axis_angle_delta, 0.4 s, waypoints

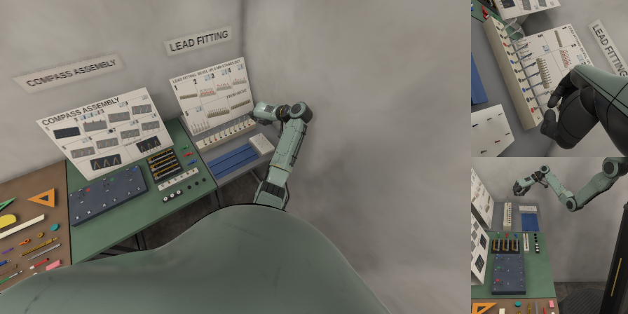R 749 66 909, 42 20 -88, 18 94 30, 0, tips 22 44 128, 24 69 131, 8 52 88, -13 48 78. Base. Head 14 56. Camera 99 18 1531, 54 14 -83, 25 -97 0

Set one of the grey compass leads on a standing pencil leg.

position: -4.4 -5.2 -2.7; rotation: -0.10 -0.97 0.23 27.6; thumb: 0.0 -0.1 0.0; index: 0.0 0.1 0.0; middle: 0.0 0.0 0.2; ring: 0.0 0.0 0.1
base: 0.0 0.0 0.0
